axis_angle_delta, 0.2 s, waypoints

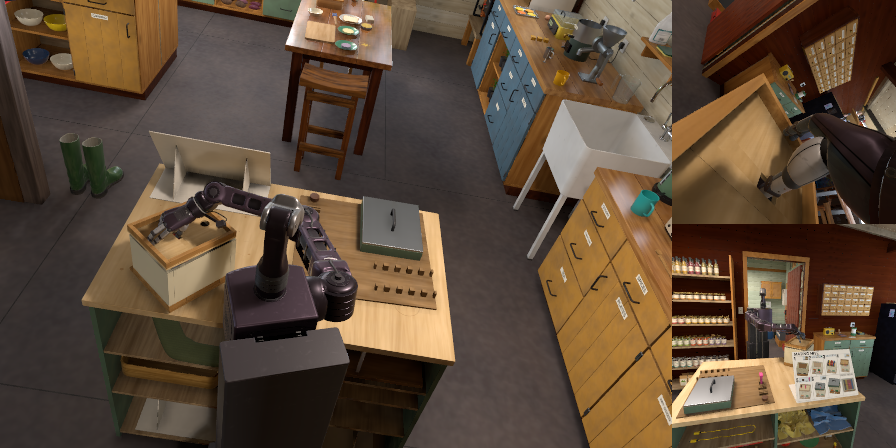R 513 191 206, 20 36 -91, -47 85 23, 73, tips 14 4 107, 20 89 104, 5 90 105, -8 34 56, -17 33 50. Base. Camera -654 207 1327, 69 -31 -65, -27 -95 17

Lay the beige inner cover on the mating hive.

position: 0.3 -0.2 -0.3; rotation: -0.97 -0.14 -0.19 0.6; gripper: 8.1; thumb: -0.1 -3.7 -1.6; index: -0.2 1.3 -0.7; middle: 0.1 2.6 -1.1; little: -0.1 0.0 0.0
base: 0.0 0.0 0.0
